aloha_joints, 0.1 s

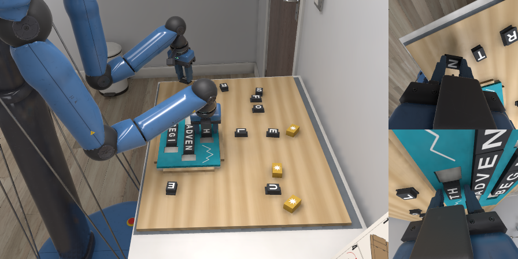R joints -29 8 98 22 -93 123, 433 72 826, 0 42 -91, -100 1 0, 49. L joints 28 -7 123 -5 -108 28, 356 383 854, 8 14 -99, 84 -54 -1, 33. Torso joints 669. Base. Camera 443 -947 1590, -4 80 -60, 100 1 -6
[0.486, -0.127, 2.152, -0.093, -1.890, 0.482, 0.35, -0.502, 0.140, 1.702, 0.377, -1.620, 2.143, 0.52, 0.669, 0.000, 0.000, 0.000]

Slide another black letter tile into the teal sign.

[0.370, -0.177, 2.217, -0.047, -1.944, 0.269, 0.28, -0.502, 0.143, 1.722, 0.378, -1.642, 2.151, 0.52, 0.669, 0.000, 0.000, 0.000]
